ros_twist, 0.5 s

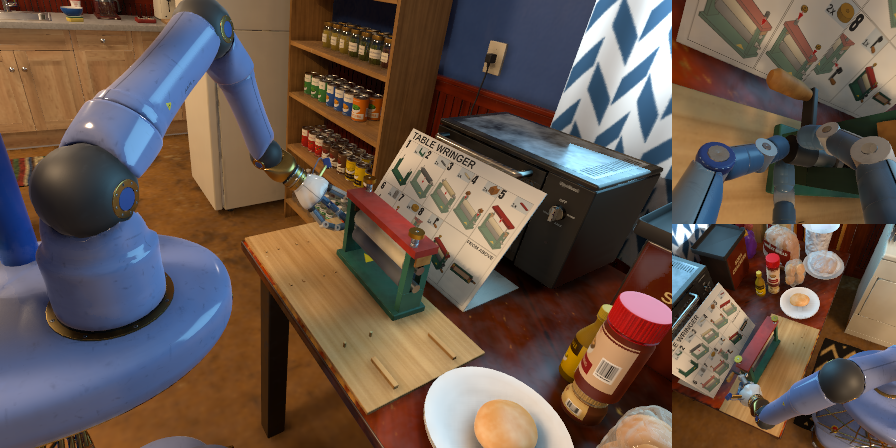R 577 243 87, 70 -37 -61, -25 -93 27, 14, tips 0 -4 143, 17 11 146, -18 11 146. Base. Camera 101 -522 606, 44 74 -51, 88 -46 9

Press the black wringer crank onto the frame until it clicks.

twist: {linear: {x: -0.032, y: 0.059, z: 0.032}, angular: {x: 0.00, y: 0.00, z: 0.00}}
gripper: {position: 0.042}
thumb: {thumb_x: 0.000, thumb_y: -0.038, thumb_z: 0.006}
index: {index_x: 0.018, index_y: 0.011, index_z: 0.002}
middle: {middle_x: -0.017, middle_y: 0.011, middle_z: 0.002}
cmd_vel: {linear: {x: 0.000, y: 0.000}, angular: {z: 0.000}}
